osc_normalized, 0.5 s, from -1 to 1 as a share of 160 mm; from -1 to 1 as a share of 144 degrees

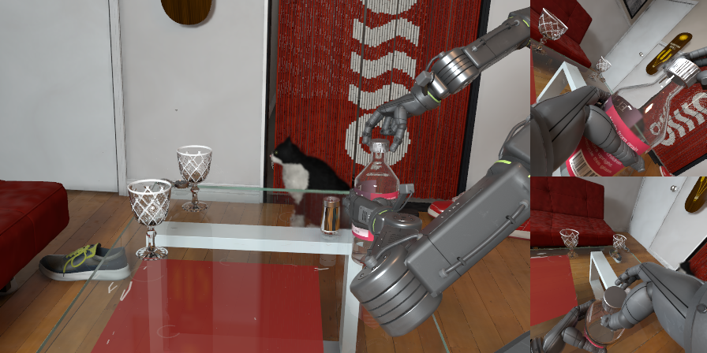R 495 79 626, 0 43 -90, 100 0 1, 53, tips 12 6 104, 20 72 105, 5 72 105, -9 34 56, -18 32 50. L 496 85 508, 44 -90 -6, -90 -44 0, 81, tips 13 16 101, 18 -86 105, 3 -83 106, -10 -82 103, -23 -81 89. Camera -279 1041 933, 73 -62 -30, -64 -77 3

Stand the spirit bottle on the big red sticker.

[-0.004, 0.006, -0.022, 0.082, 0.020, 0.115, -0.32, 0.000, 0.000, 0.000, 0.000, 0.000, 0.000, 0.000, 0.000, 0.000, 0.000, 0.000, 0.000, 0.000, 0.000, 0.000, 0.000, -0.003, 0.000, 0.000, 0.000, 0.000, -0.81, 0.000, 0.000, 0.000, 0.000, 0.000, 0.000, 0.000, 0.000, 0.000, 0.000, 0.000, 0.000, 0.000, 0.000, 0.000]
